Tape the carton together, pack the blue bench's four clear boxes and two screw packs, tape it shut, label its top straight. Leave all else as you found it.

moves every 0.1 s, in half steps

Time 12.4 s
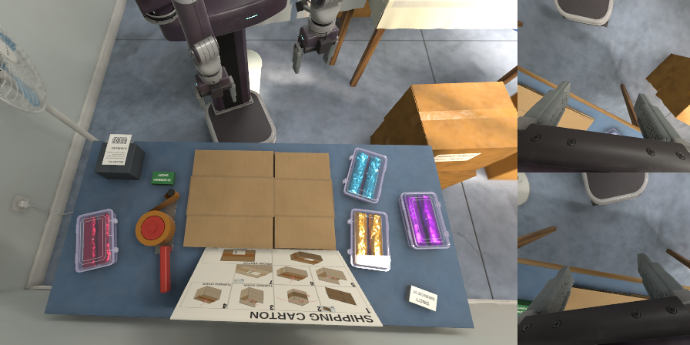C570 R461679379499600501594500535094e451554393 L536655396499600501594500535094e523541433

R499498502 L499498502
R499494502 L499494502
R499484502e500486500 L499484502e500486500
R499472502e501472498 L497472501e501472498
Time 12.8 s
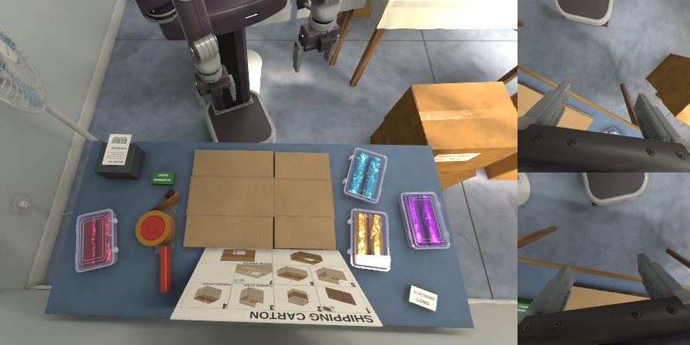C570 R461677379499600501594500535094e451553393 L537653396499600501594500535094e523540434

R499460502e501462498 L497460501e501462498
R497450501e497454503 L499450502e499456504
R498446499e495450507 L499446502e497452508
R499452502e497456503 L499452504e499456504
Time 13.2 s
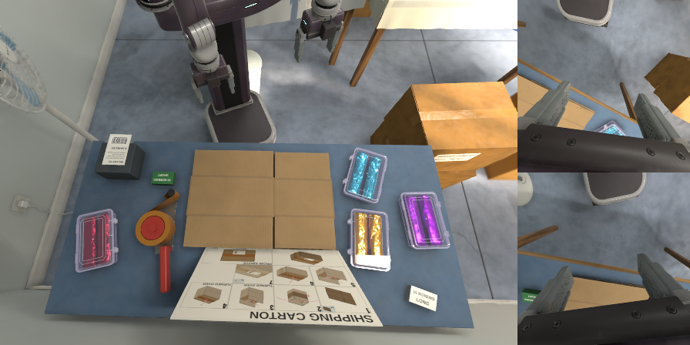C570 R461667379499600501594500535094e450543394 L536642396499600501594500535094e523531435

R499458502e500460500 L499456502e500458500
R499458502e501460498 L500458500e501460498
R499458502e501460498 L497460501e501460498
R499460502e501460498 L497458501e500460500
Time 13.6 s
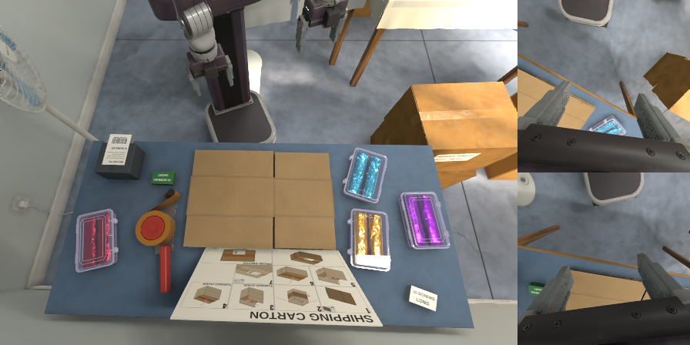C570 R461658379499600501594500535094e450534394 L536634396499600501594500535094e523522435

R499460502e501462498 L499458502e500460500
R497462501e501462498 L499462502e501462498
R497462501e501462498 L499462504e501462496
R499458502e500460500 L499458502e500458500
